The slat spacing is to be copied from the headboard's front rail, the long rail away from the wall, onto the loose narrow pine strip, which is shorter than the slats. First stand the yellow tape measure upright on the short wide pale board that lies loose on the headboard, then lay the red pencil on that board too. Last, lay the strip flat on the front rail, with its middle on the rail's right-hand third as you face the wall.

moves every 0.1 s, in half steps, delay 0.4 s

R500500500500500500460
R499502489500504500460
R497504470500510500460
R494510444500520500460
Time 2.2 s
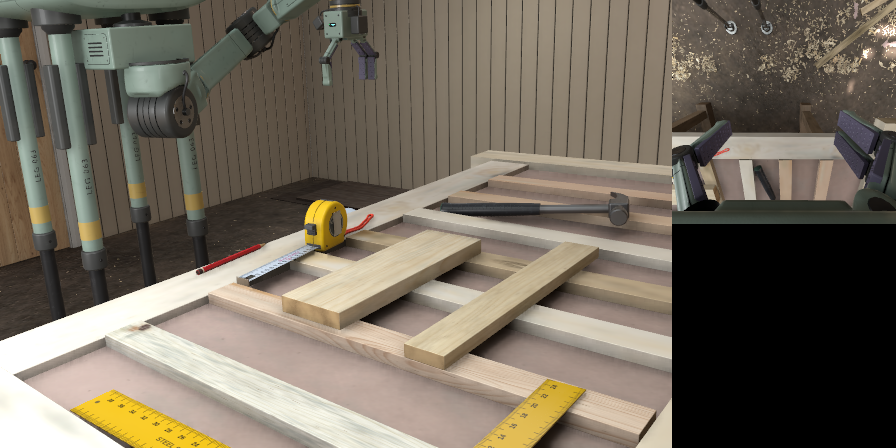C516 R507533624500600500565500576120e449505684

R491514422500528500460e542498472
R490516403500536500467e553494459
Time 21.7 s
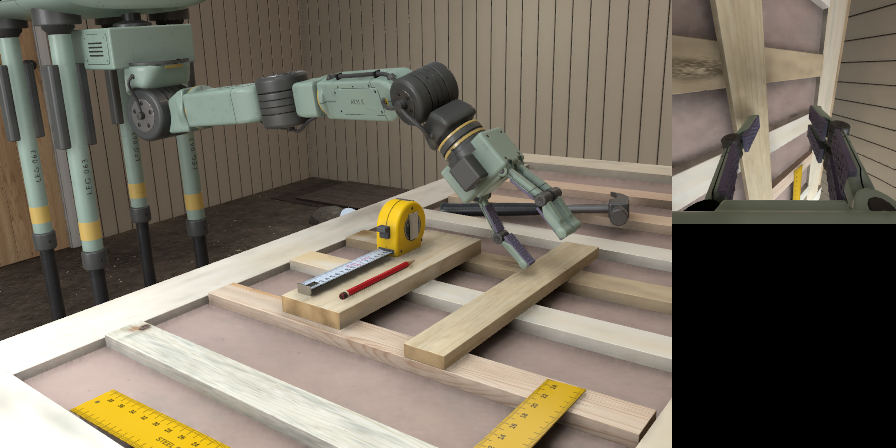C516 R563570454553571454554430453062e478533555

R491510505502500503500
R485508510506500506500
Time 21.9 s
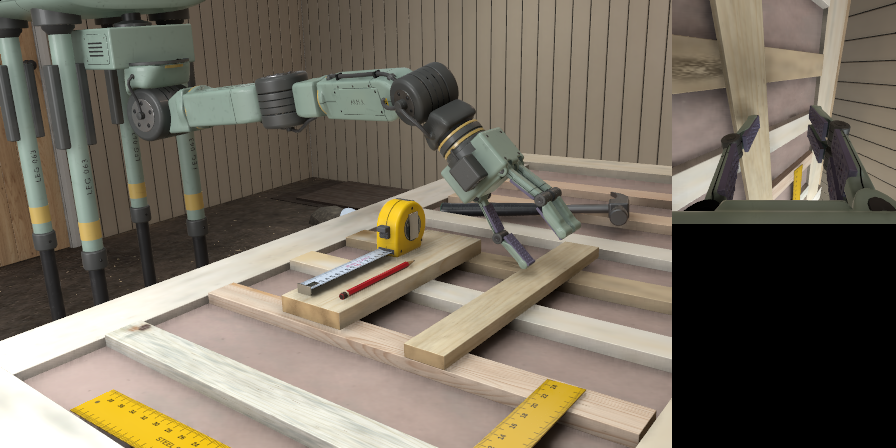C516 R563570454553571454553430453062e478533556

R475506516510500510500
R466504521513500516500
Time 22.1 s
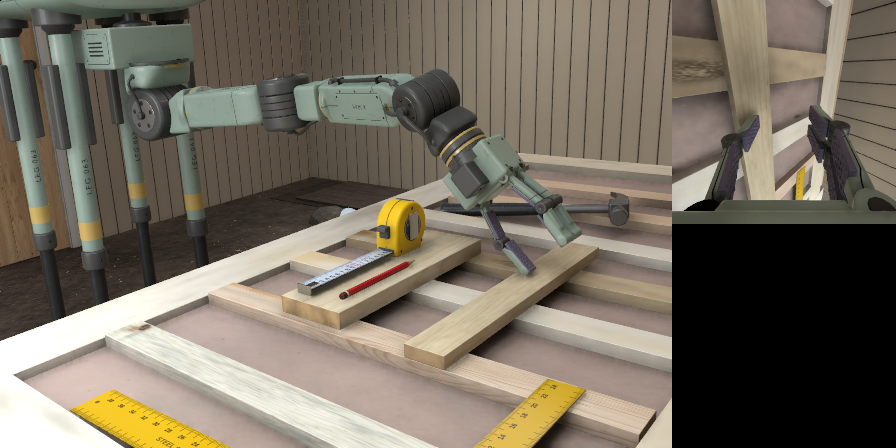C516 R564572454553571454553430453062e478535556

R460504522515500519500
R461504520514500517500
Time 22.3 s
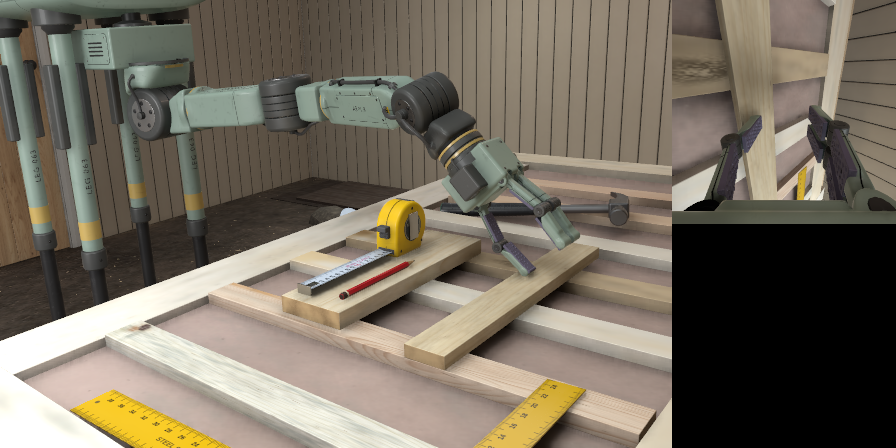C516 R563573455552572454554430452061e479535557

R467502514512500514500
R476502511510500510500
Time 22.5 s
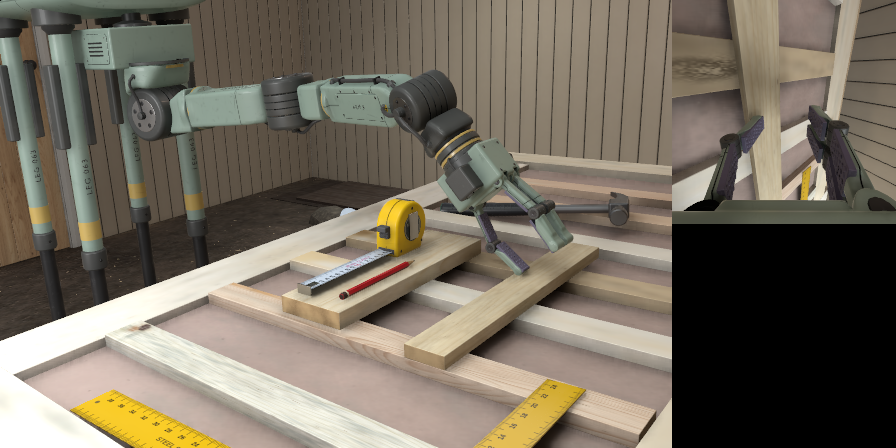C516 R561574456550575456556434450060e480534558

R487500505
hold
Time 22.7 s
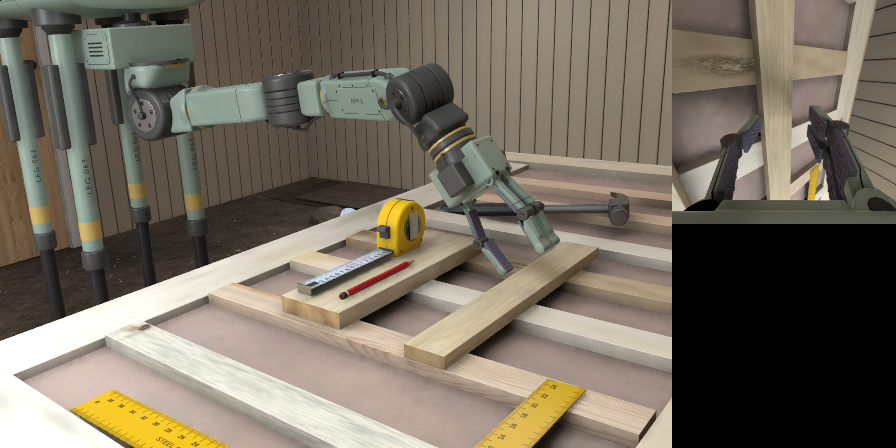C516 R557575459545580460560440447062e480533559

hold
hold
